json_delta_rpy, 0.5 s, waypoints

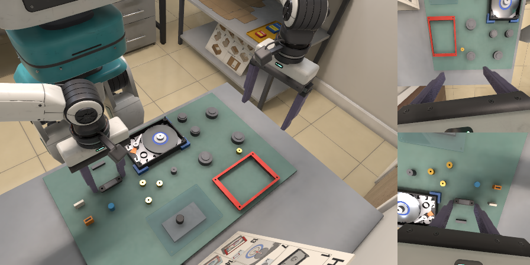R 408 -128 25, 0 0 -100, -5 -100 0, 61. L 548 254 137, 0 0 -100, -100 -7 0, 112. Base. Camera 767 -222 634, -42 46 -78, 66 75 9

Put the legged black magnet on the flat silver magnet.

{"right": {"position": {"x": -0.1, "y": 0.0, "z": 18.8}, "grip": 0.34}, "base": {"forward": -0.2, "left": 0.0, "turn_left": 0.0}}
